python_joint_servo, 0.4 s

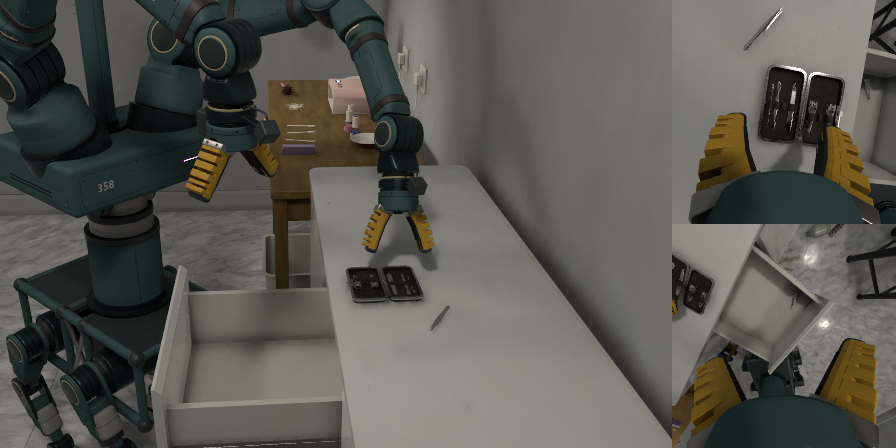R joints -9 37 -7 89 -19 57 15, 601 -172 983, 0 0 -100, 0 -100 0, 87. L joints 13 61 16 79 -29 27 -28, 696 115 809, 28 -32 -90, -69 -72 4, 68. Torso joints 75. Camera 1301 -801 1363, -57 70 -42, 77 64 2
right.servo_j([-0.165, 0.652, -0.122, 1.556, -0.331, 0.987, 0.257])
right.gripper.move(0.087)
left.servo_j([0.225, 1.070, 0.287, 1.384, -0.514, 0.465, -0.492])
left.gripper.move(0.068)
torso.move(0.075)

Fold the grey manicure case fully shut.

left.servo_j([0.227, 1.086, 0.287, 1.379, -0.523, 0.443, -0.502])
left.gripper.move(0.067)
